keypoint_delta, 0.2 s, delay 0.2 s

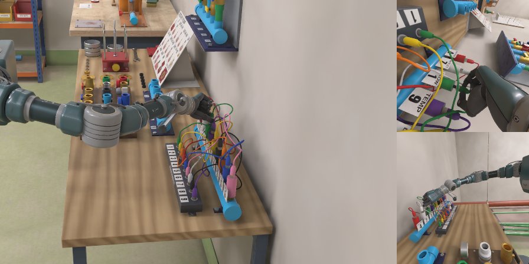R 92 755 1640, 85 50 16, -17 -1 98, 1, tips 17 35 106, 18 58 108, 6 45 62, -10 43 56, -22 42 50. Base. Camera 915, 2 44 90, 100 -5 0

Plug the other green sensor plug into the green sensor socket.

R494507498498501504500502496t505526482i507474478m500500500r500500500l500501500 B500500500
